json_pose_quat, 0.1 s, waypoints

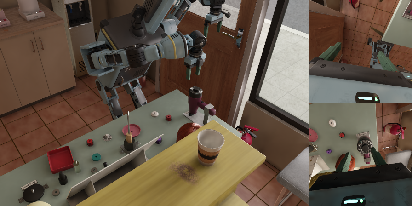R 512 77 1078, -1 0 -100, 0 100 0, 61. L 327 425 1156, 0 0 -100, 0 -100 0, 110. Base. Camera 1335 -890 1900, -59 50 -63, 64 77 2
{"right": {"position": [0.512, 0.077, 1.078], "rotation": [0.004, 0.000, -1.000, 0.001], "gripper": 0.061}, "left": {"position": [0.327, 0.425, 1.156], "rotation": [0.000, -1.000, -0.001, 0.000], "gripper": 0.110}, "base": [0.000, 0.000, 0.000]}

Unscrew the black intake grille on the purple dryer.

{"right": {"position": [0.528, 0.086, 1.055], "rotation": [0.000, 0.000, -1.000, 0.000]}, "base": [0.000, 0.000, 0.001]}
